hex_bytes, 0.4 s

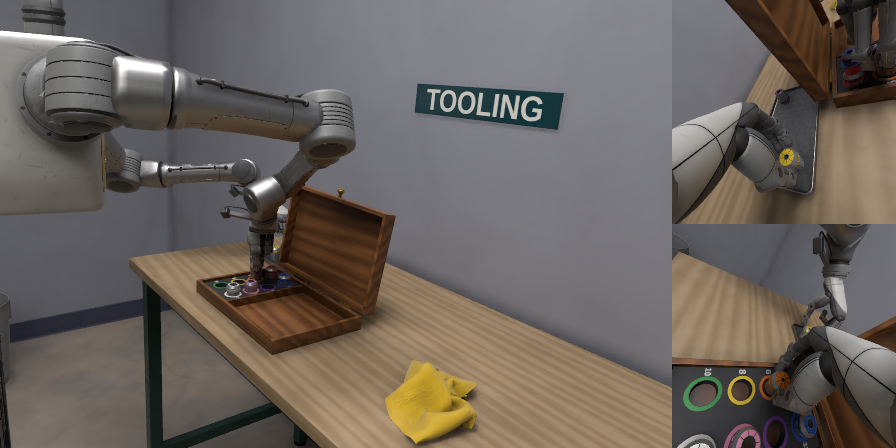R -173 471 1309, 0 100 0, -7 0 100, 24, tips 15 29 134, 26 69 136, 7 69 136, -11 47 60. L -149 486 1527, -1 100 -1, -95 0 31, 33, tips 14 -25 134, 26 -75 136, 6 -75 136, -11 -43 72. Base. Camera 534, 2 26 97, 100 -7 0

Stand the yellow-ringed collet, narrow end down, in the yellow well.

7F87F58AB800800800E9880080080C8008008008008008008008008008047FA847800800800E3A80677F7E17F78537E88008457EA8007F37E5800800800
